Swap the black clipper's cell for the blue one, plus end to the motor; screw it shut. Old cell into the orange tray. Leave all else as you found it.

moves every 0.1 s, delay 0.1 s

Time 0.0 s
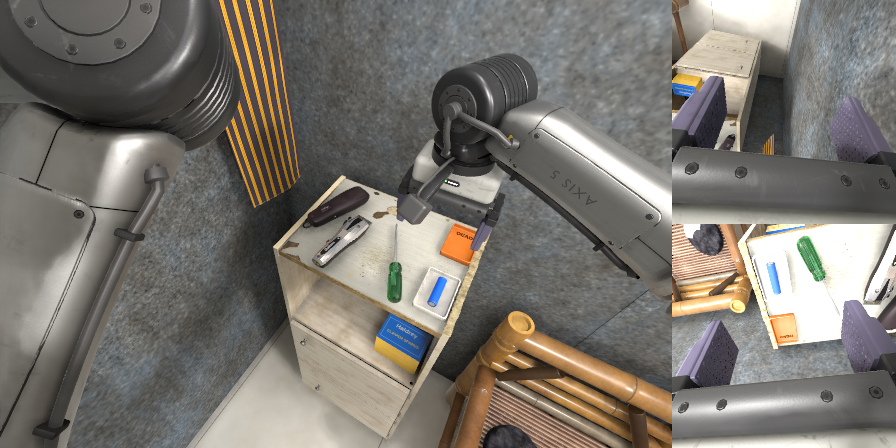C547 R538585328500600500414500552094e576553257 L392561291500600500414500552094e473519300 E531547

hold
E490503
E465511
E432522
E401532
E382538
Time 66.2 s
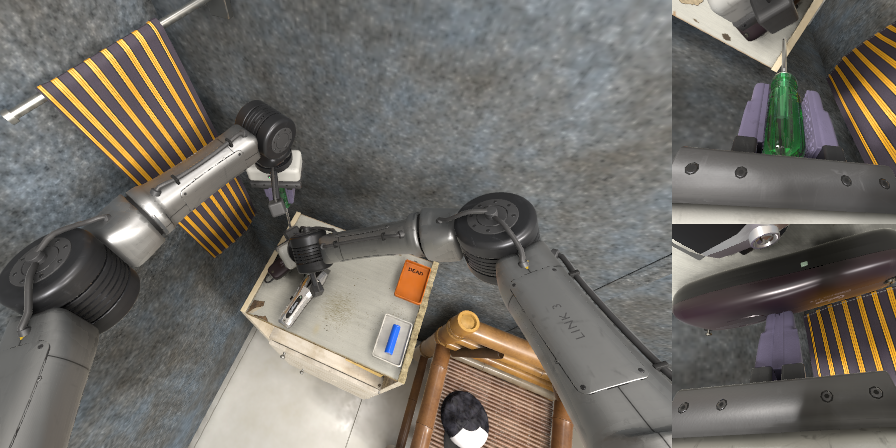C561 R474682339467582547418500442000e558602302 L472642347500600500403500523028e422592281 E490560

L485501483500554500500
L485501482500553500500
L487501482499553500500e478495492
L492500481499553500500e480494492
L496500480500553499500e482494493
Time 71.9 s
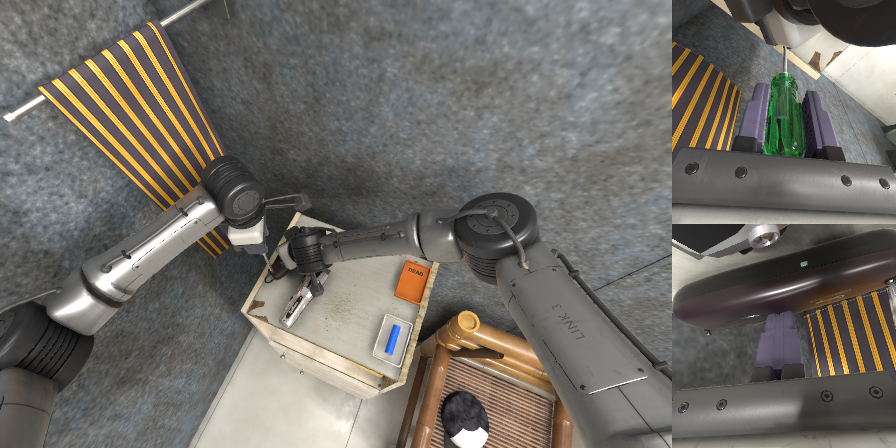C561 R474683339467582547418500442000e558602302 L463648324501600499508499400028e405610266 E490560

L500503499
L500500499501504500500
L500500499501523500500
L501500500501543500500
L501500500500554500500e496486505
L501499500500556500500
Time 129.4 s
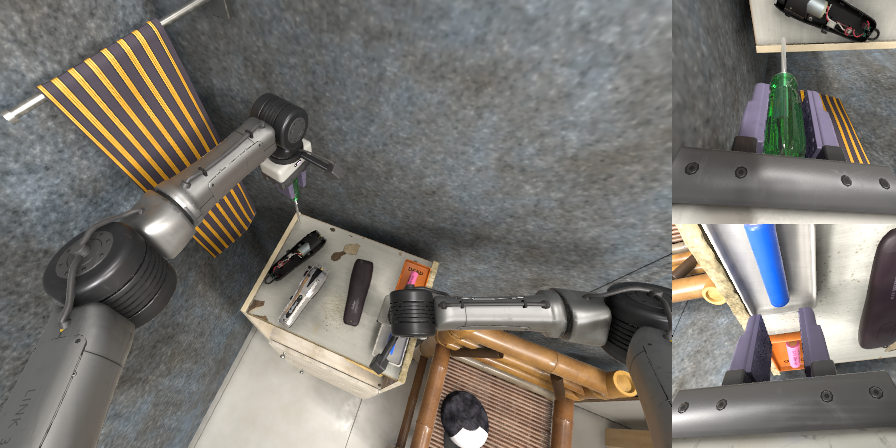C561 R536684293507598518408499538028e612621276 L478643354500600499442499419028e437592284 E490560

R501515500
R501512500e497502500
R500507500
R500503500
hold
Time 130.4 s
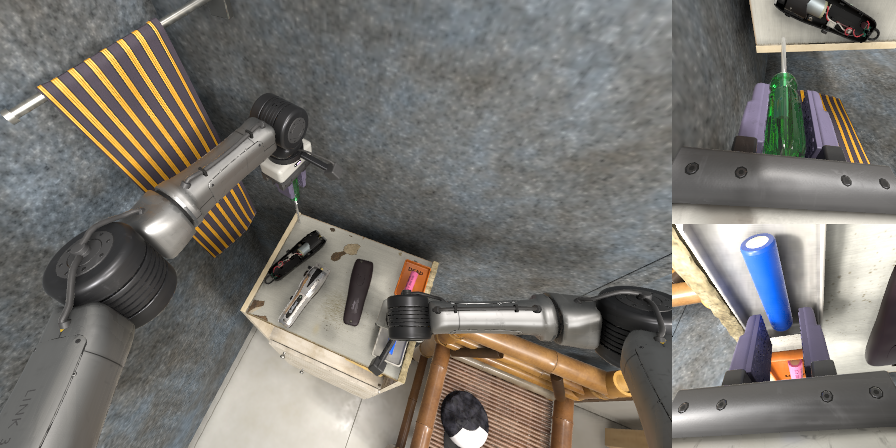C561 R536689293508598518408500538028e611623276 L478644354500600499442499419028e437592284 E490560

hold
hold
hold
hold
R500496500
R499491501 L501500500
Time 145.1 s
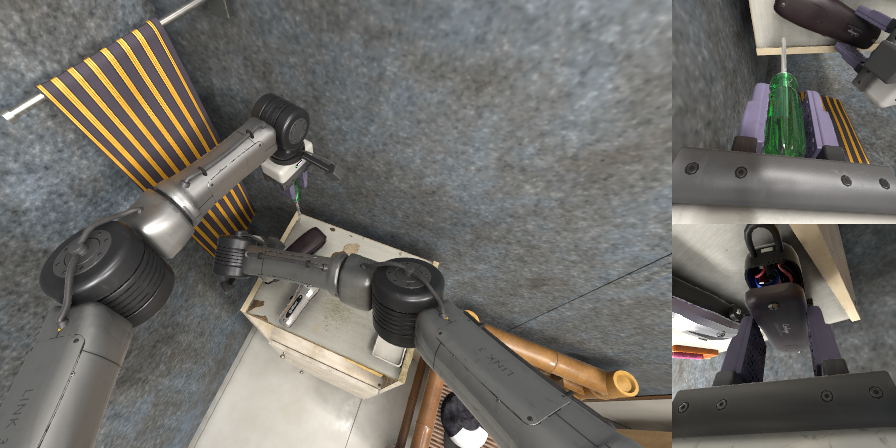C561 R471682329536587535431500572039e527619285 L479643354500600499441500419028e437591284 E490560

R500501500 L501499499500496500500
R500503500501500500500 L502497498500491500500
R499504500501499500500 L504496497500486500500
R499504501 L504495496500484500500
R500503501 L505495496500483500500
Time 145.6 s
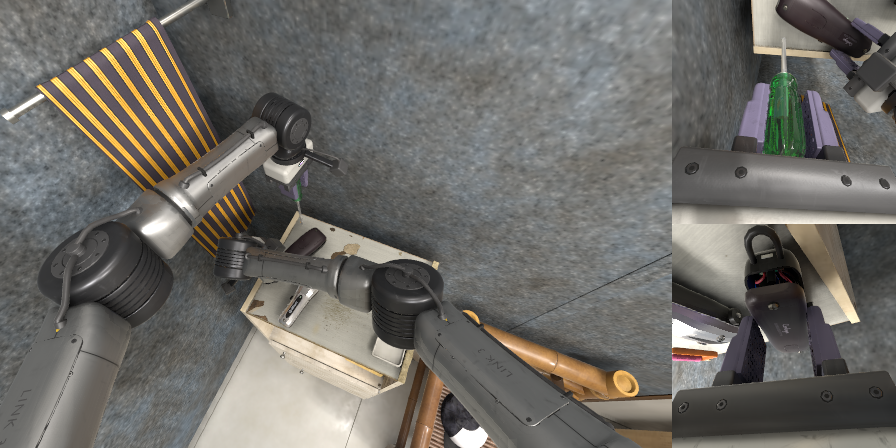C561 R470683329536586536430500571039e527619284 L480642352500600500457500410028e436592284 E490560

L504495497500483500500
L504496497500485500500
R500500500 L503497498500489500500
L502498499500494500500
hold
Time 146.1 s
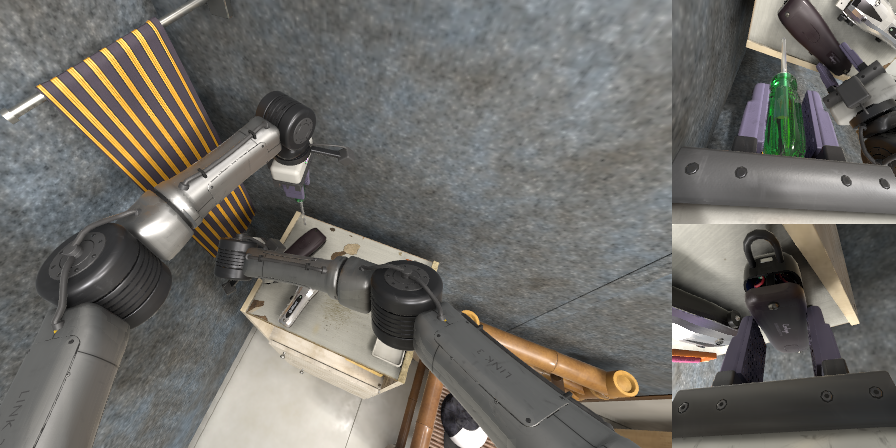C561 R470684329536586536430499571039e527619284 L482640351500600500478500402028e435592284 E490560

hold
hold
L502501498
L504503495
R500501500 L506504493e498500500
L507504492
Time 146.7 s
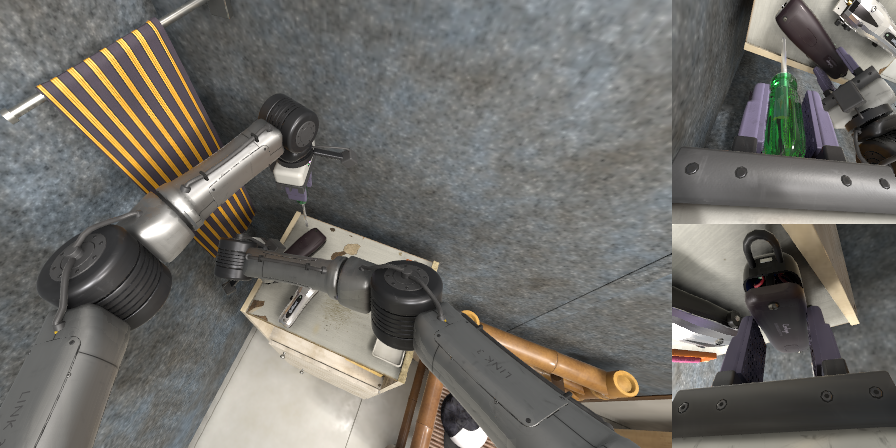C561 R471684329536586536430500571039e527620284 L484641349500600500478500402028e435593283 E490560

R500502500 L507503494
L505503495
L504502496
R499501500 L502501498
L501500499
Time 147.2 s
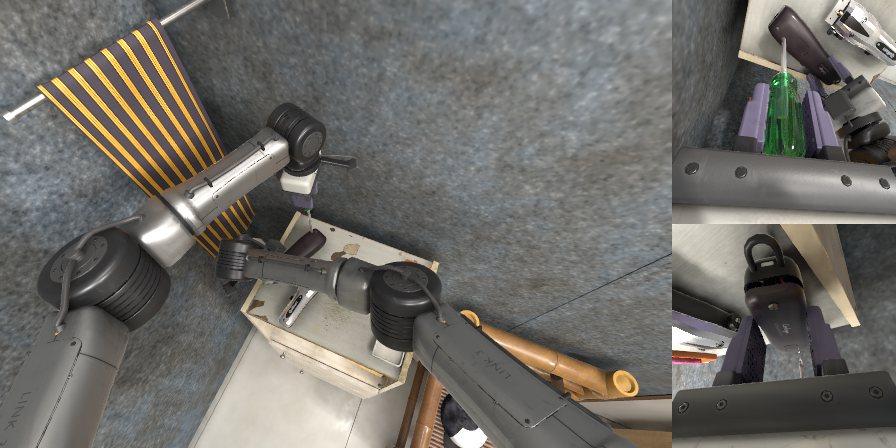C561 R471685329536586536430500571039e526620284 L486643347500600500478500402028e435594283 E490560

hold
R500500500 L500500500
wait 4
R500501500
R500502500
R500502500
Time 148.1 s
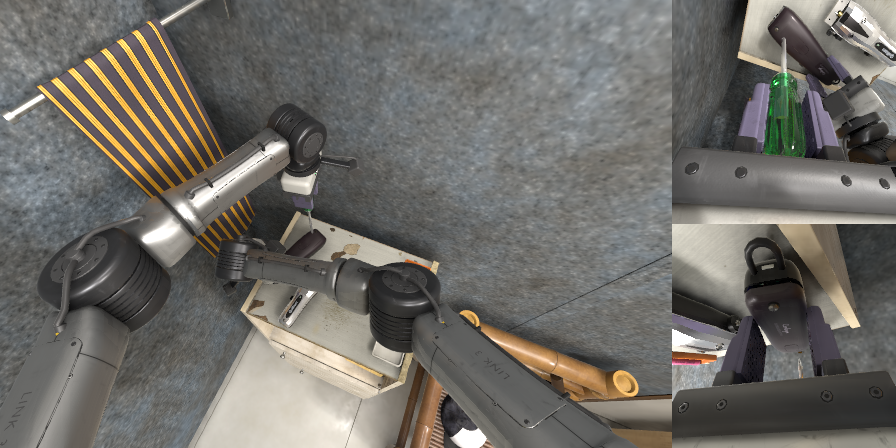C561 R470685329536586536430500571039e526620283 L486643347500600500478500402028e435594283 E490560

R500502500
R500502500500500500511
R500502500
hold
hold
hold
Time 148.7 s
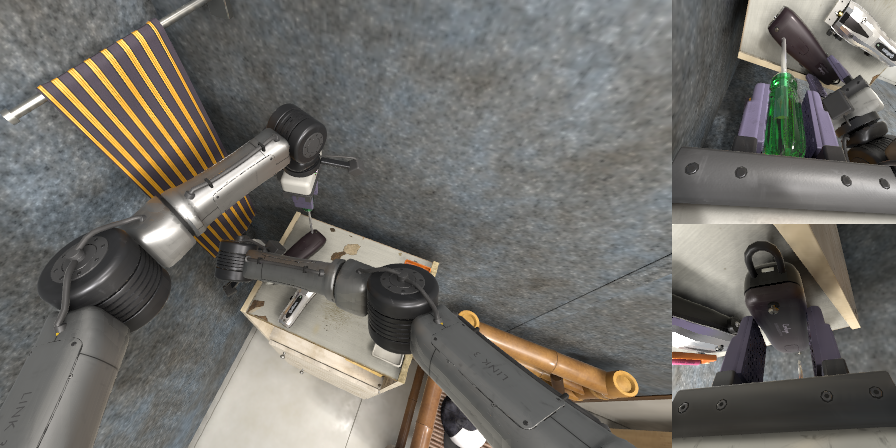C561 R470686329536586536430500571042e525620283 L486643347500600500478500402028e435594283 E490560

hold
hold
hold
R500497500 L501499501
R500493500 L502499502
R501488501500497500500 L503499504
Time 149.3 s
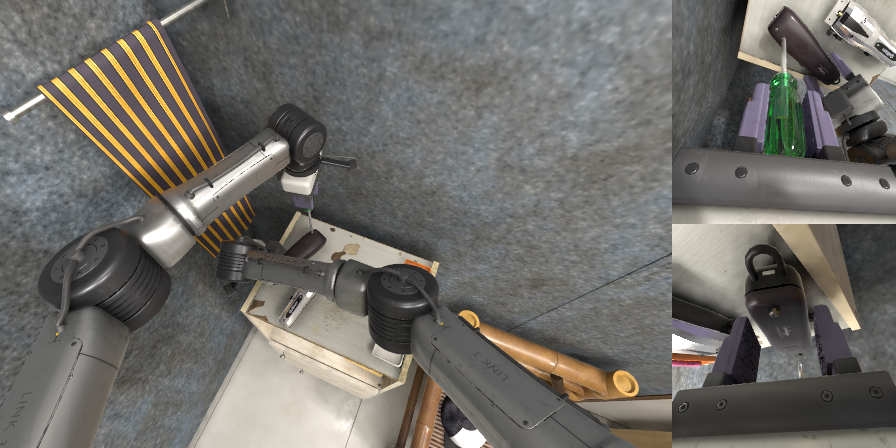C561 R470685329536586536430500571050e526620284 L486643347500600500478500402028e435593283 E490560

R502485502501492499460 L504499505
R504484503501484499460 L504499505
R505485504501476499460 L503500505
R506488506501469499500e536491519 L502500503
R506491507502465499460e537489519 L502499502
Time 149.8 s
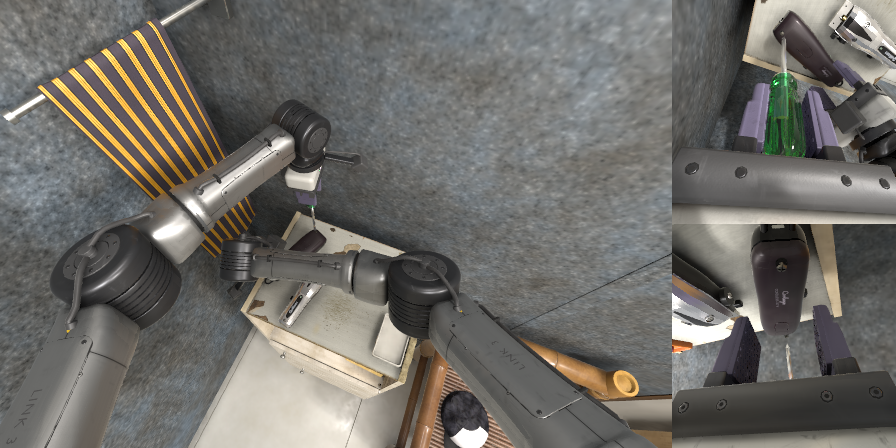C561 R472678330526585545413500549040e539617291 L488643349500600500478500402028e439593284 E490560

R505494509502464500464e536489516 L500499501
R503496510502464500500e534489513
R502498510502463500500e532488511
R502499510502463500500e530488510
R502499509502466500500e527486509
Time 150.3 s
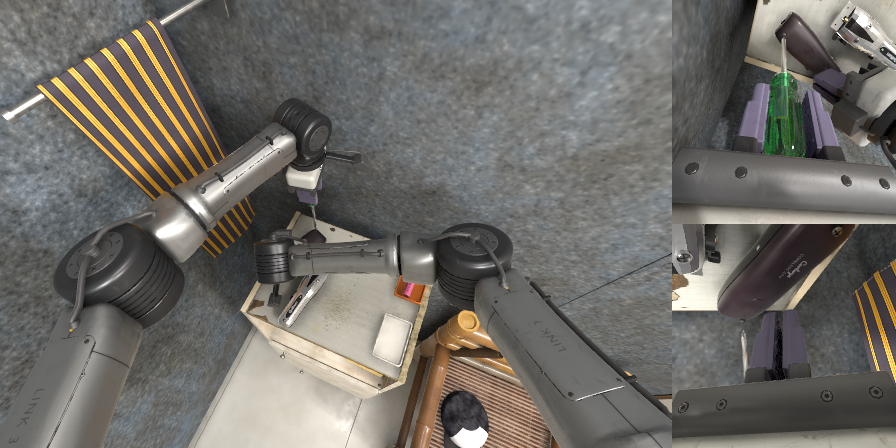C561 R474675335491583555401500485000e556611298 L488643349500600500478500402028e439593284 E490560

R502499508502469501500
R501499506501477501500
R501499504501485500500
R499499501500492500500
hold
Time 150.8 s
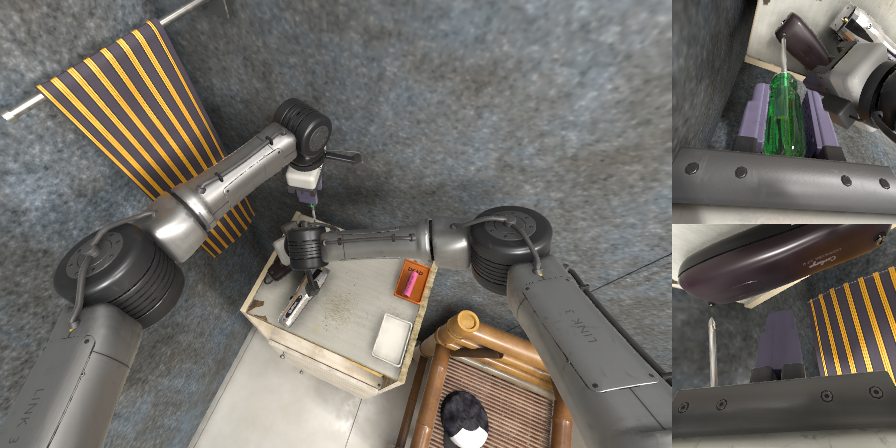C561 R474675338468582548417500444000e564607300 L488642349500600500478500402028e439593284 E490560

hold
R500505501
R500510501
R500514500
R500516499
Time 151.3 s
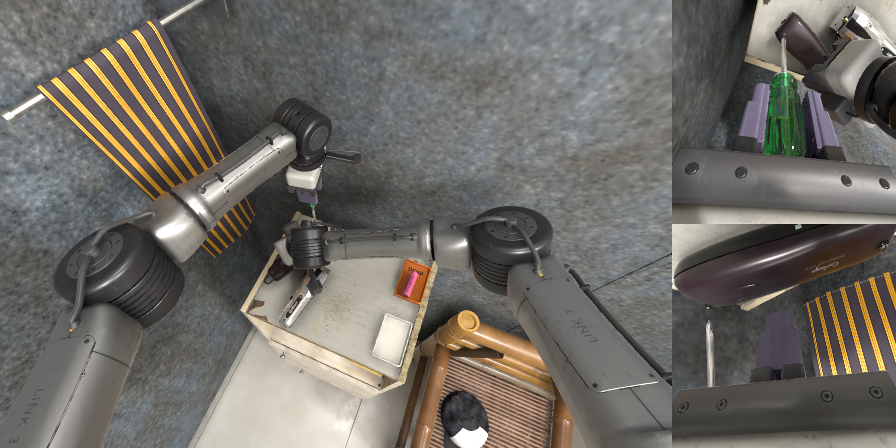C561 R474677338468582547417500444000e563609299 L488642349500600500478500402028e439593284 E490560

R500514499
R500510500
R500507500
R500506500
R500508500
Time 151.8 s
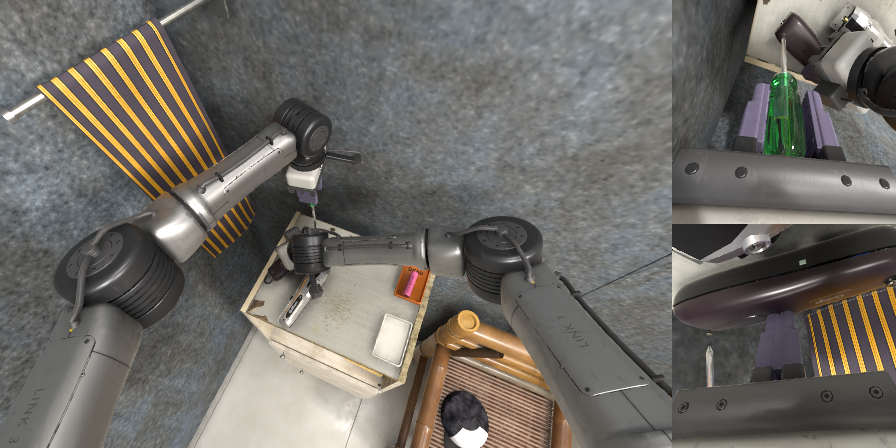C561 R474682338468582548417500444000e562612298 L488642350500600500478500402028e439593284 E490560

R500509500
R500510500
hold
hold
hold
R500508500 L500502499
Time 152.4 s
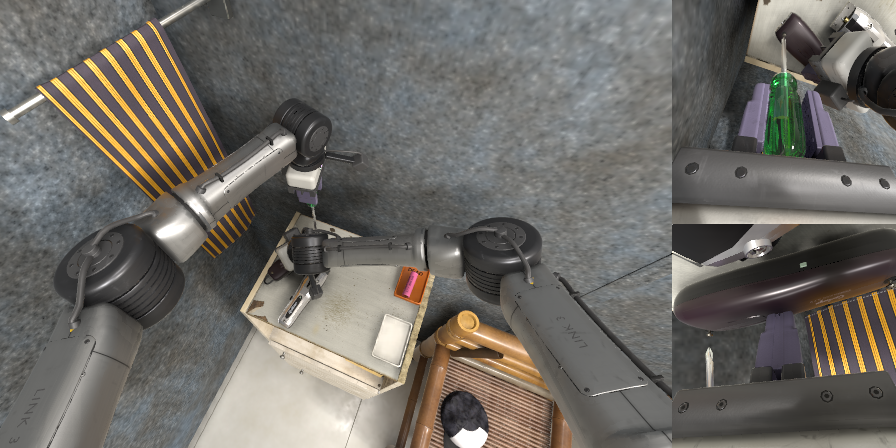C561 R474682338468582548417500444000e562612298 L488642350500600500478500402028e439593284 E490560

R500506500 L500505499
R500505500e498499500 L499507498
R500504500 L499508499
L500507499
R500503500 L500505499
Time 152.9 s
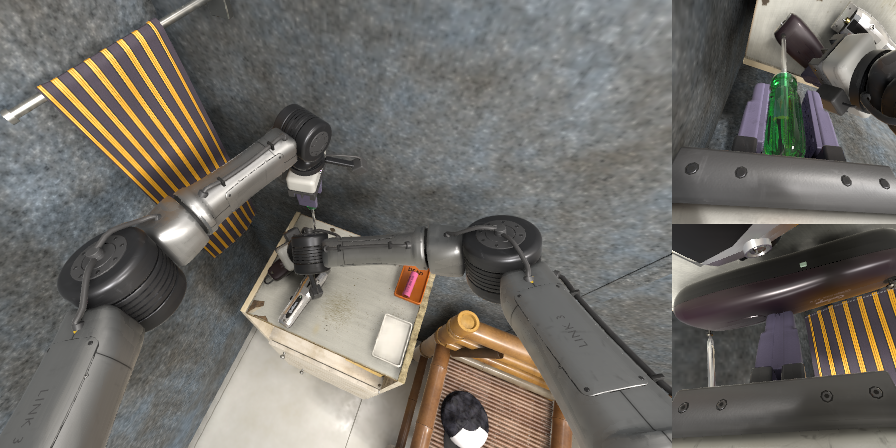C561 R474682338468582548417500444000e562611298 L488645349500600500478500402028e439594284 E490560

L500505499
hold
hold
hold
L500505499500503500500
L500505499500510500500
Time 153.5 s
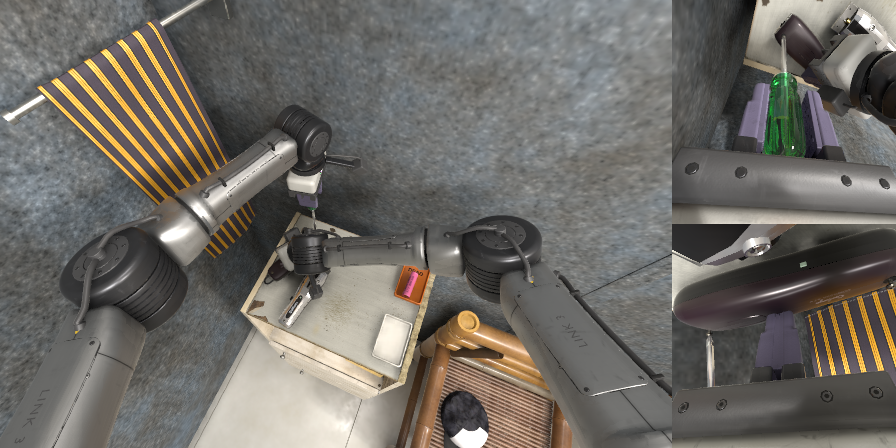C561 R474683338468582547417500444000e562611298 L488646349500600500478500402028e440594284 E490560

L500505499500528500500
L500505499500546500500
L500505499500554500500e500496501
L500505499500556500500e499496500
L500505499500556500500e501497501
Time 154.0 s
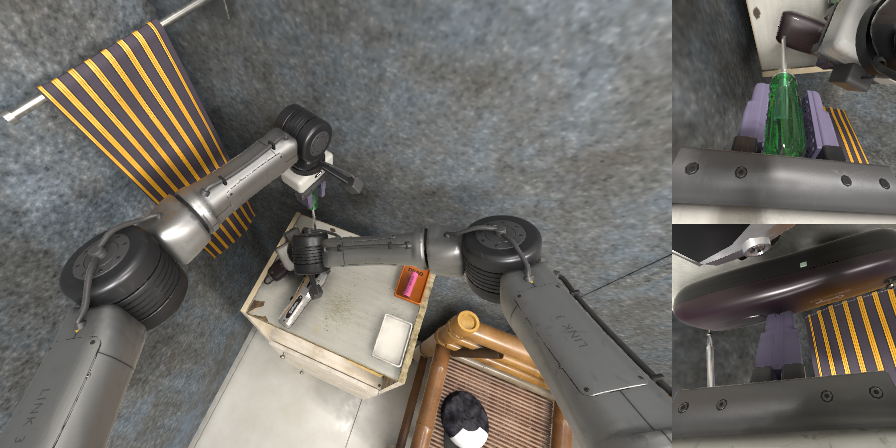C561 R474682338468582548417500444000e562611298 L488645350500600499422500437028e440592284 E490560

L500505499500556500500e501498500
L500505499500556500500e501499500
L500505499500556500500e501499500
L500505499501557500500e499499500
L500505499501557500500e499498500
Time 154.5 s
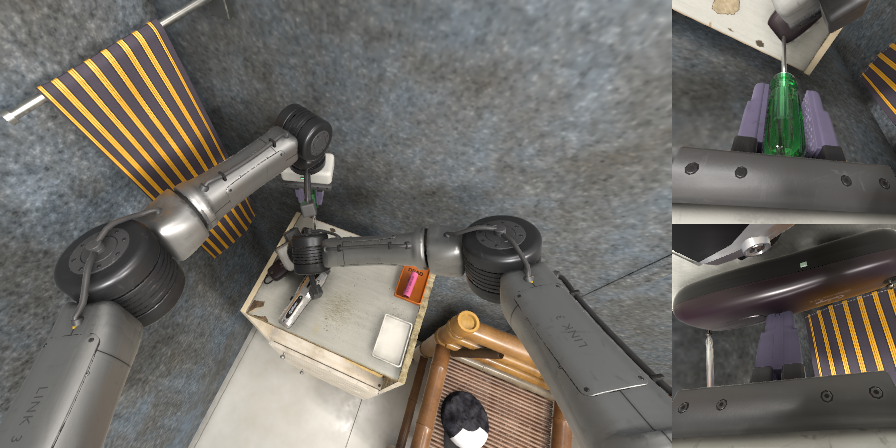C561 R474682338468582548417500444000e562611298 L488646350501600499405501532028e440591284 E490560

L501505499501556500500
L501505499501556500500
L501505498501556500500
L500505498501556500500
L500505498501556500500e499498501
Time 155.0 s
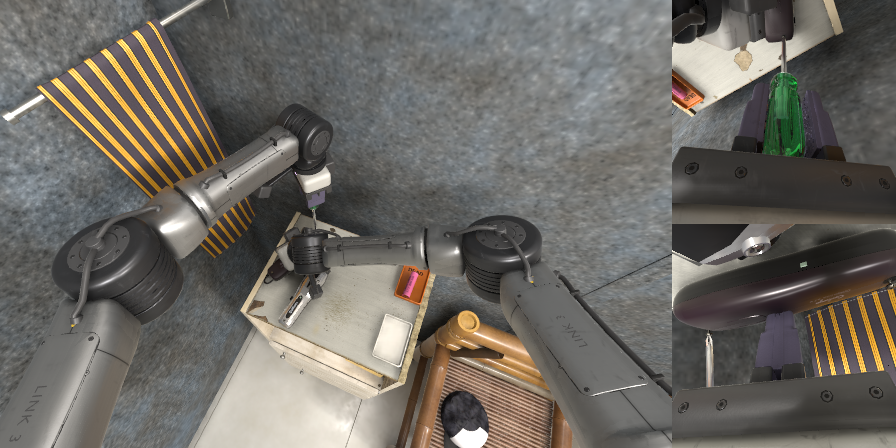C561 R474682338468582548417500444000e562611298 L489646350501600499477501597028e440590285 E490560

L500505499500556500500e501497500
L500505499501556500500e500500500
L500505498501557500500e499500500
L500505498501557500500e498500500
L500505498501552500500e498500500
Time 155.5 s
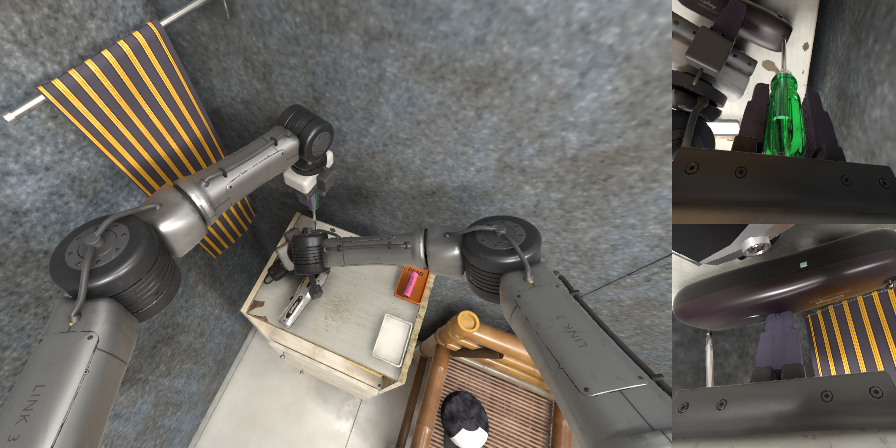C561 R474683338468582548417500444000e562611298 L489646349500600499570500571028e440588285 E490560

L499505499501534500500
L499505499
hold
hold
L500502499
L500500499500497500500
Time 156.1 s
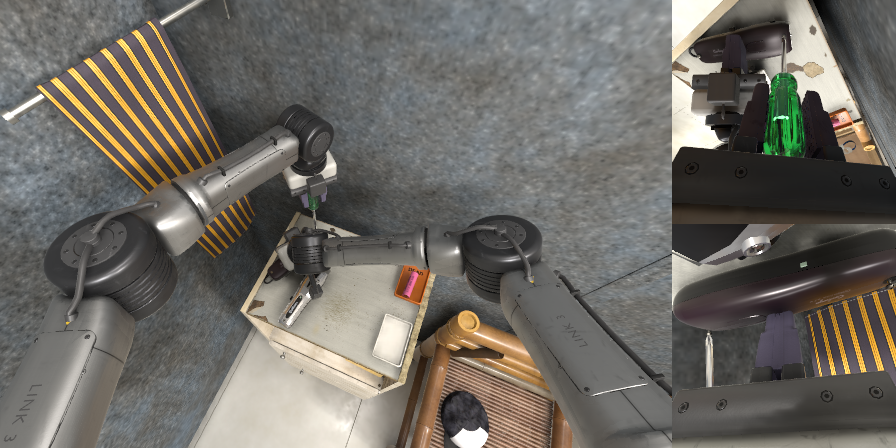C561 R474682338468582548417500444000e562611298 L489645349500600499592500539028e439588285 E490560

L500499499500477500500
L500499500500455500500
L500500500500443500500
L500500500499441501500e503501500
L500500500499441501500
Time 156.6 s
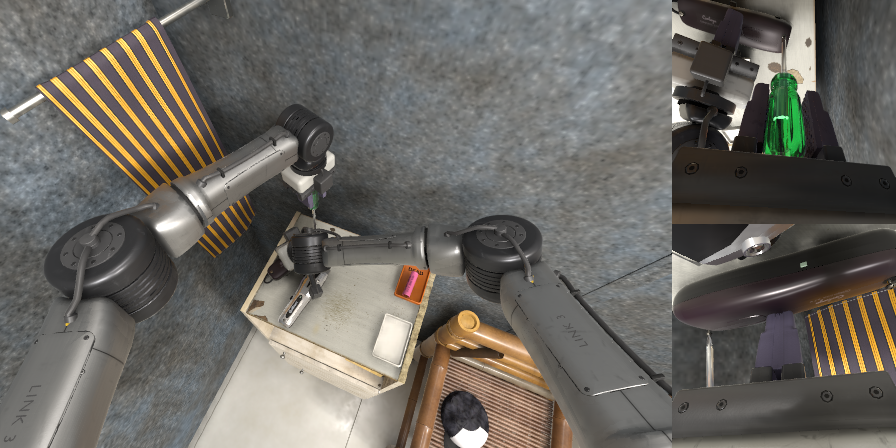C561 R474682338468582548417500444000e562611298 L489645349500600500541500591028e439589285 E490560

L500500501499441501500
L500501500500441500500e500501500
L500500500500441500500
L499500500499441500500
L500500500499441500500
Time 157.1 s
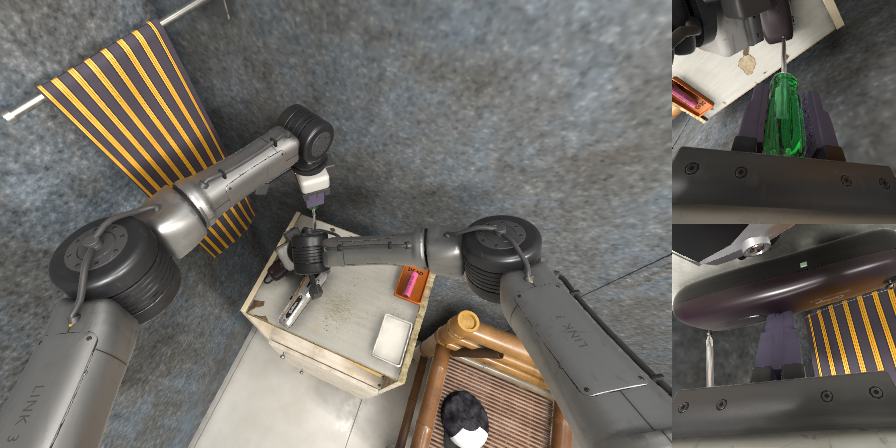C561 R474682338468582548417500444000e562611298 L489645350500600500449500586028e440590285 E490560

L499500500500441501500e500501500
L499500500499441501500
L499500500499441500500
L499500499500441500500
L499500499500441501500e498503498
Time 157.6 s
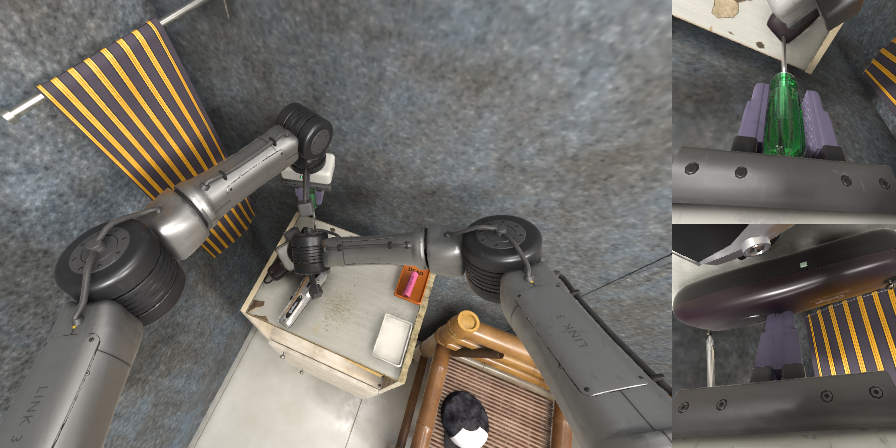C561 R474682338468582548417500444000e562611298 L488645350500600499401500485028e440592284 E490560

L499500499500441500500
L500501499500441500500e499501500
L500501499500445500500
L500502499499465500500
L500505499
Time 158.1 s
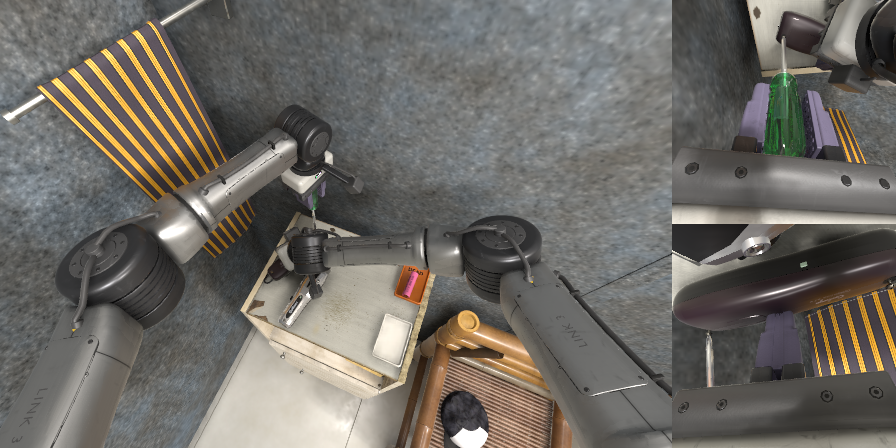C561 R474683338468582548417500444000e562611298 L488646350500600500453500412028e440593284 E490560

L500505499500502500500
L500505499500511500500
L500505499500529500500
L500505499500547500500
L500505499500557500500
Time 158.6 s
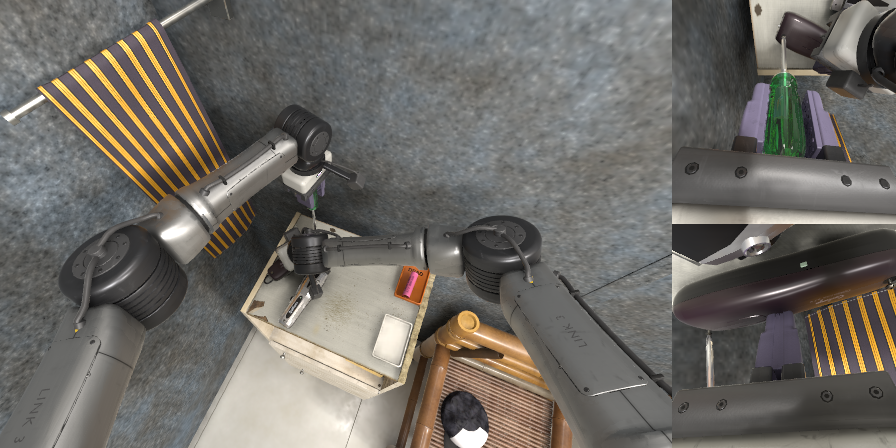C561 R474683338468582548417500444000e562611298 L488646350500600499432500427028e440593284 E490560

L500505499500559500500e500496501
L500505499500559500500e500495501
L500505499500559500500e500497500
L501505499500559500500e501499499
L501505499500559500500e502499500
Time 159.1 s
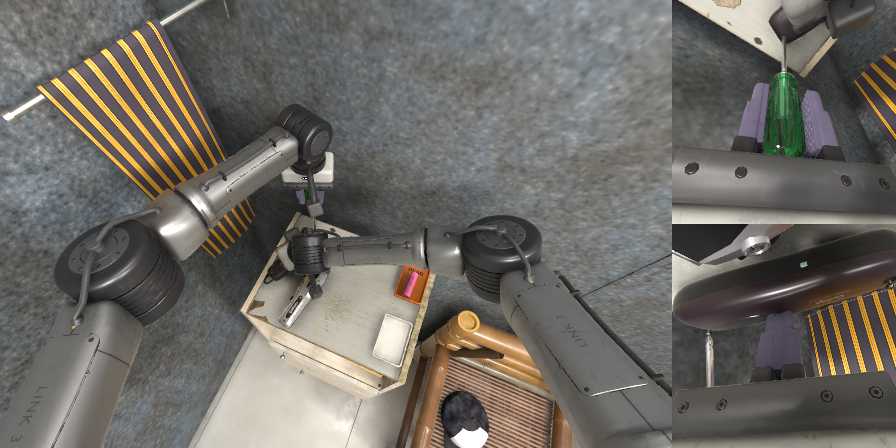C561 R474682338468582548417500444000e562611298 L489646350500600499402501522028e440591284 E490560

L501505499500560500500e501499499
L500505498501560499500e498499501
L500505498501559499500
L500505498500559500500
L501505498500559500500
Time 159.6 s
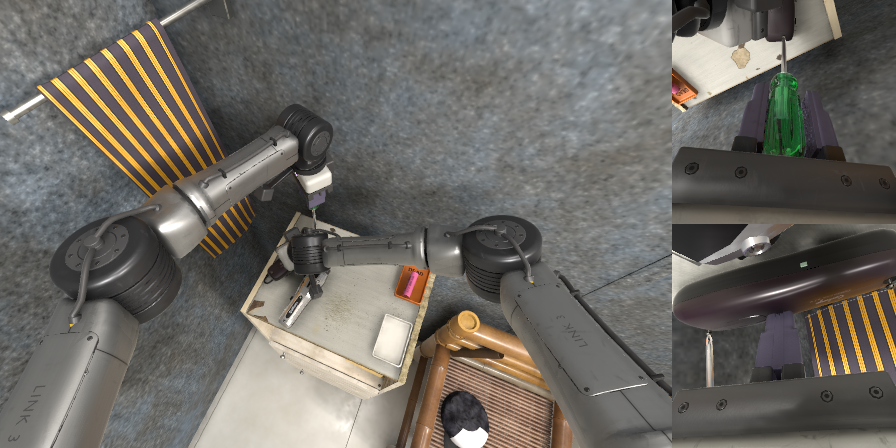C561 R474682338468582548417500444000e562611298 L489646350501600499471501596028e440589285 E490560

L500505498500559500500
L500505498501559499500e497497500
L500505498501560499500
L500505498500560500500
L500505498500556500500
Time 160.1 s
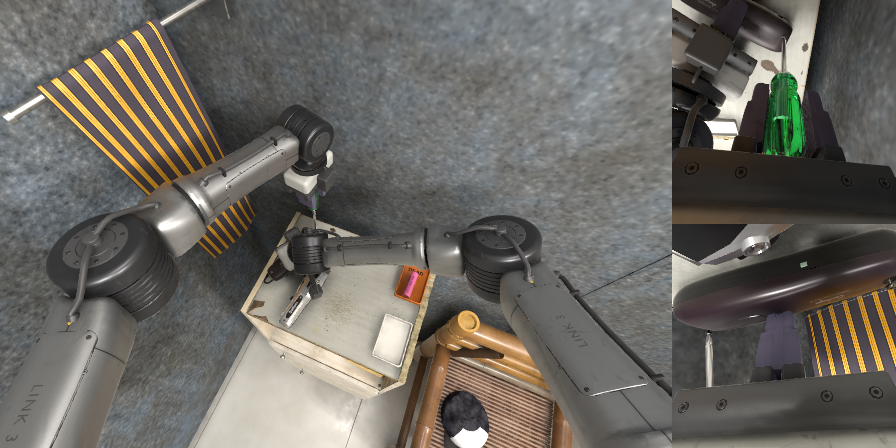C561 R474682338468582548417500444000e562611298 L489646349500600499576500565028e440588285 E490560

L499505498500536500500
hold
L500505498500503500500
hold
hold
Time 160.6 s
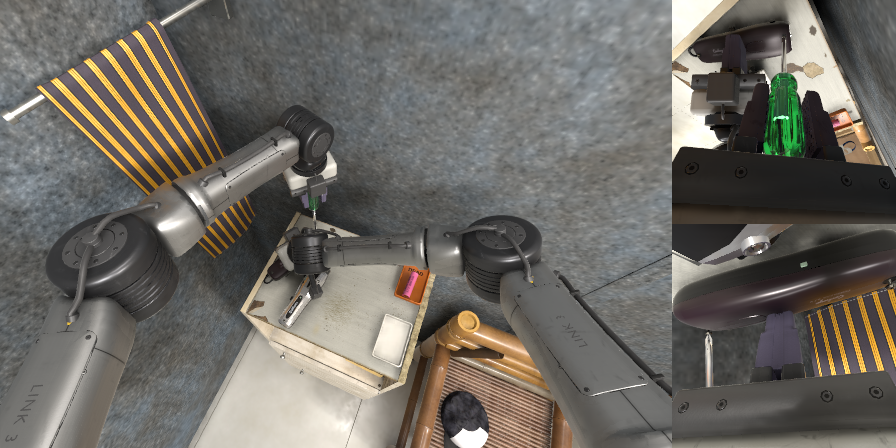C561 R474682338468582548417500444000e562611298 L489646349500600500592500539028e440588285 E490560

L499502499
L499500499500497500500
L500499499500477500500
L500499500500455500500e501499501
L500500500499444500500
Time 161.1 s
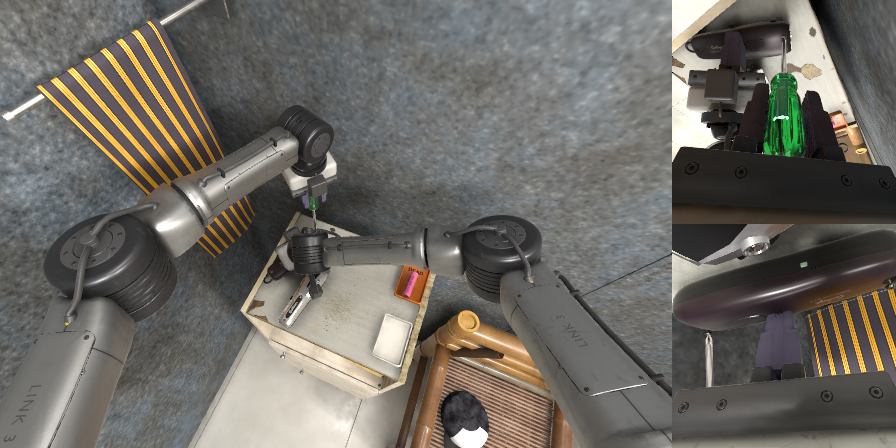C561 R474682338468582548417500444000e562611298 L489645349500600500581500558028e439588285 E490560

L500500501499442500500
L501500500500441501500e502502500
L500500500500441501500
L500500500500441500500
L499500500499441500500e501501500
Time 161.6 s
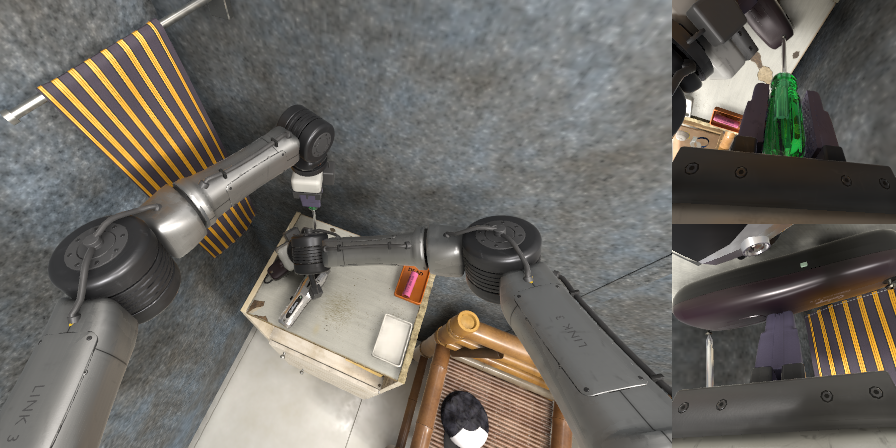C561 R474683338468582548417500444000e562611298 L489646350500600500478500598028e440590285 E490560

L500500500499441500500
L499500501499441501500
L499501500500441501500e500502500
L499500500500441501500
L499500499500441500500
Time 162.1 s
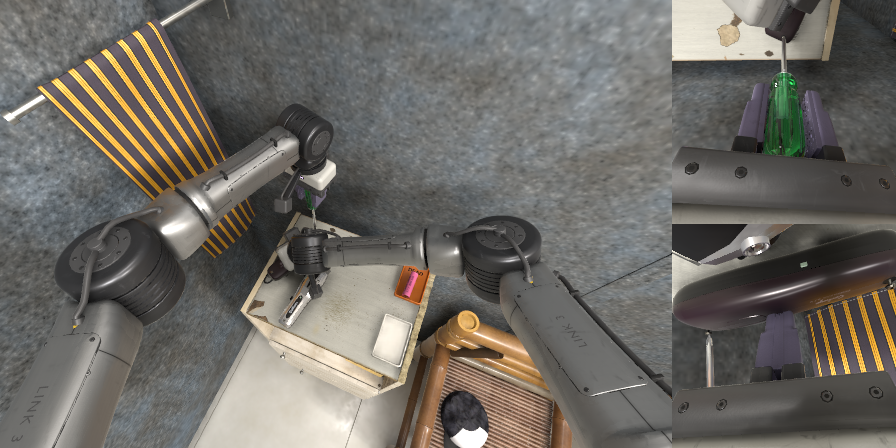C561 R474682338468582548417500444000e562611298 L489645350500600499408500538028e440591285 E490560

L500500499500441500500
L499500499500441500500e498503499
L500501499500441500500
L499501499500441500500e498503499
L500501499500445500500
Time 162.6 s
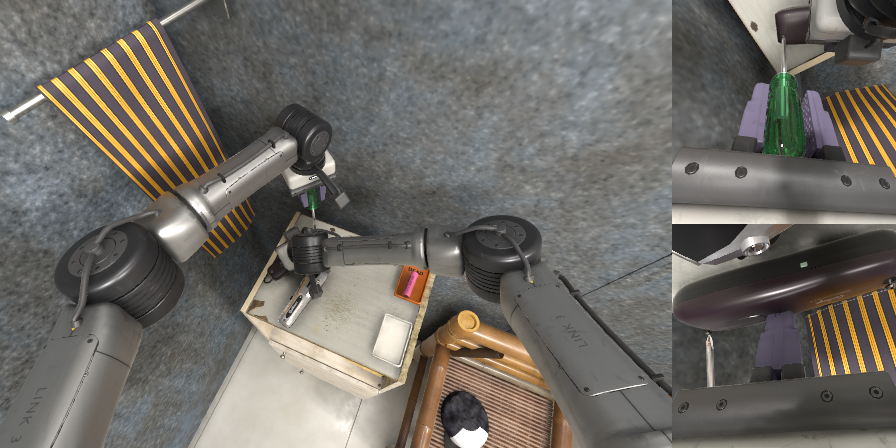C561 R474682338468582548417500444000e562611298 L488646350500600500422500437028e439593284 E490560

L499502499499465500500
L500505499
L500505499500501500500
L500505499500510500500
L500505499500529500500
